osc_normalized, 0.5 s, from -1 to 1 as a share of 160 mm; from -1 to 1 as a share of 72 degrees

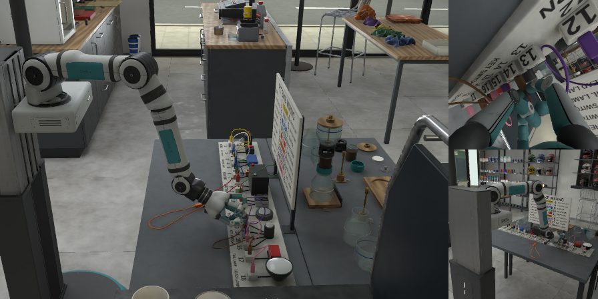R 734 -236 62, 83 -23 -50, 50 -8 86, 39, tips 0 28 99, 11 6 141, 16 21 108, -16 21 108, -11 6 140. Base. Camera 561 -1636 1022, 6 90 -44, 100 -6 2

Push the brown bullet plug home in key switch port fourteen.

[0.005, 0.000, -0.005, 0.000, 0.000, 0.000, 0.51, 0.000, 0.000, 0.000, 0.112, 0.020, 0.026, 0.000, 0.000, 0.000, 0.000, 0.000, 0.000, -0.121, 0.020, 0.030, 0.000, 0.000, 0.000]
